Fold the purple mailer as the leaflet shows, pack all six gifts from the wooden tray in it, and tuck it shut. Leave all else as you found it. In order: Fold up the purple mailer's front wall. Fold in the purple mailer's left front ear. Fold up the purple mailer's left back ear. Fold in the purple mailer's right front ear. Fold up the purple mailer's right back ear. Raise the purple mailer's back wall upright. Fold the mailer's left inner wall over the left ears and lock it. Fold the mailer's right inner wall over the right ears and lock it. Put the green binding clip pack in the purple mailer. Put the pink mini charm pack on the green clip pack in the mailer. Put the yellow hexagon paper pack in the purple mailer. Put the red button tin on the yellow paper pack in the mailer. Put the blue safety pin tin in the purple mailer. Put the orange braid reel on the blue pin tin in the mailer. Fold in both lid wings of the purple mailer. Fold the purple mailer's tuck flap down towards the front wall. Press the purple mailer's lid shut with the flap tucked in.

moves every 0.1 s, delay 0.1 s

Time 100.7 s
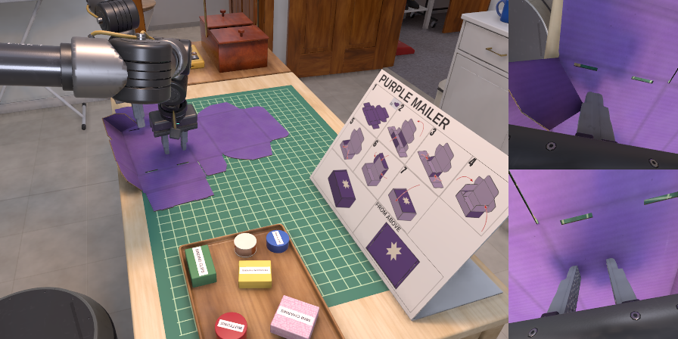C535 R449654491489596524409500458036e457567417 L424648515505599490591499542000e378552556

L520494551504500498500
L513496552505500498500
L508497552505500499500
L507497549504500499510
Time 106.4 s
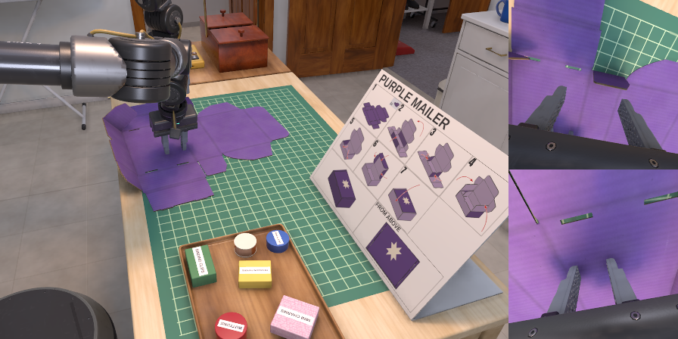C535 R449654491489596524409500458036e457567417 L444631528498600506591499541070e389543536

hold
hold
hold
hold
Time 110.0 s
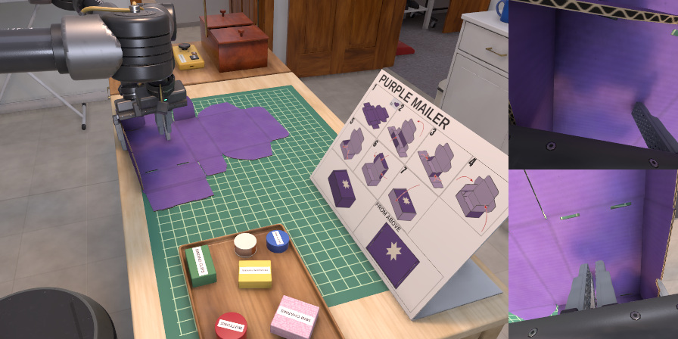C535 R445634483493598520410502456008e459556413 L429654498513597477591498541109e379564553

R482493461498484493500e505480477
R481498458498482493500e503479478
R480501458497482493500e502482482
R481500458497482493492e501486483
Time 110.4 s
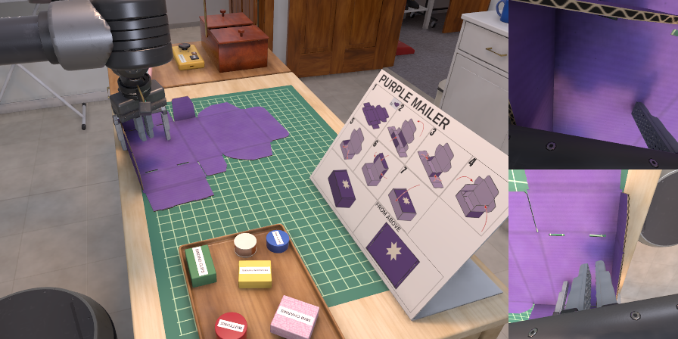C535 R437631467499599517423510437008e461547404 L429654498513597477591498541109e379564553

R482502462497483493500e501489488
R484509466497486494500e499490498
R487520478498490494500e499501509
R490532487499495494500e499517518
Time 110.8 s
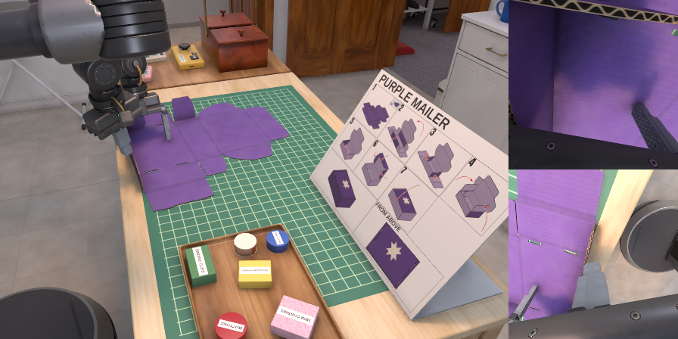C535 R429632452506599514439515422000e462542399 L429654498513597477591498541109e379564553

R492539494499498494500e499530523
R497537498499500494500
R506532499
R516524499500501499500
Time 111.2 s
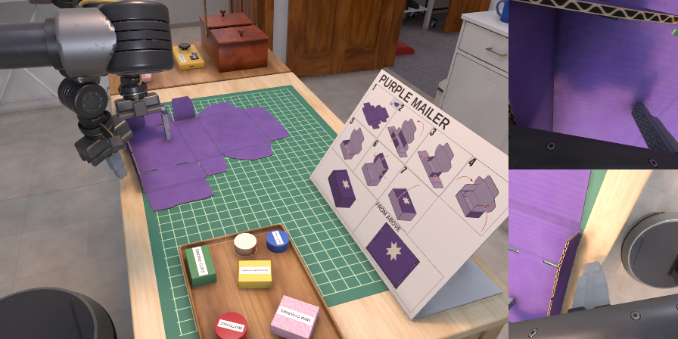C535 R426647449514598514443519420000e461551407 L429654498513597477591498541109e379564553

R524514502501503501500
R527506505501506503500
R527500511501511506500
R526499515501514508500
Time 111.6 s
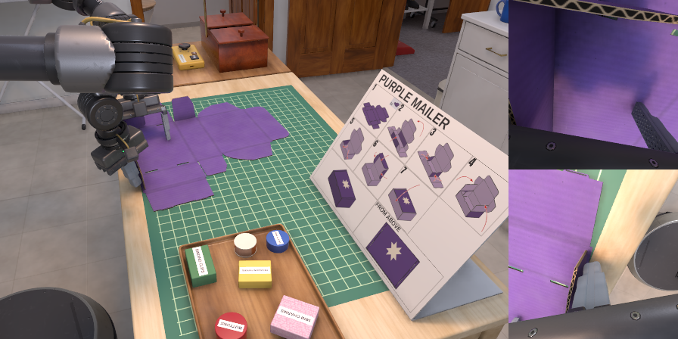C535 R434651450513598514438519424000e462557400 L429654498513597477591498541109e379564553

R523499520500515510500
R519499522499515511500
R514500527499516511500
R508501529498516510500e497500522
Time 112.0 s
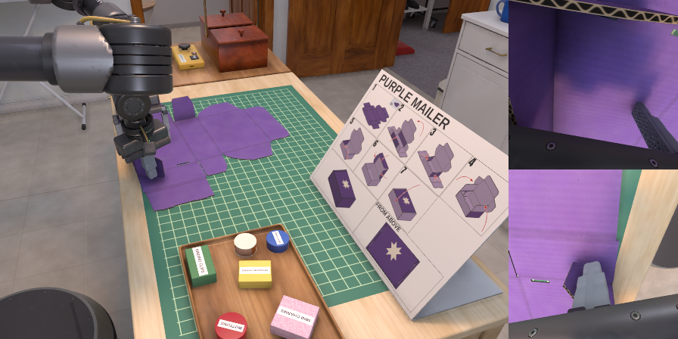C535 R442650458502599511421509439000e462556399 L429654498513597477591498541109e379564553

R501501532499516508500e496502527
R495501533500515505500e495504528
R487502530501510503500e495505525
R480501526502505502500
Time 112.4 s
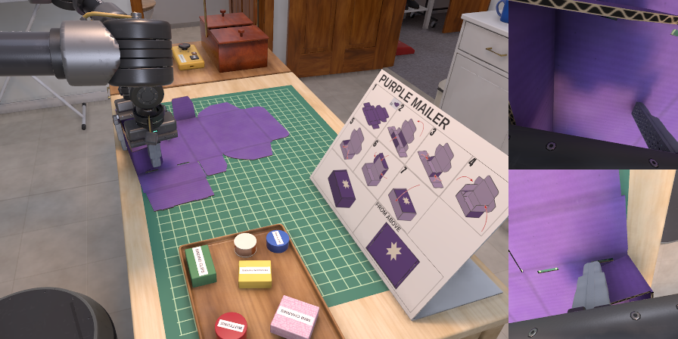C535 R441650470495599511410500457000e460557408 L429654498513597477591498541109e379564553

R475501519
R473501512
R476502506
R484502502
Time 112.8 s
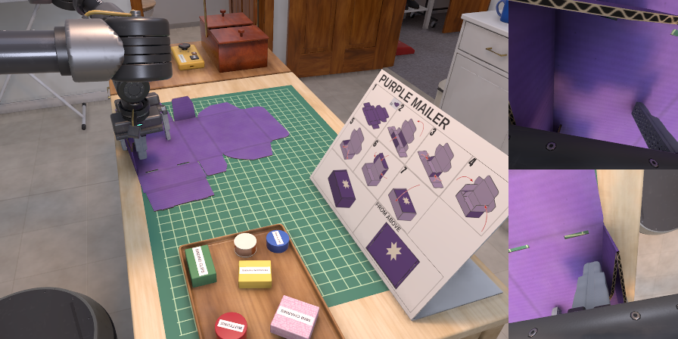C535 R430650476495599512409500459000e458559416 L429654498513597477591498541110e379564553

R499501501
R516499501499499500500
R536496500498499498500
R550493497498500497500
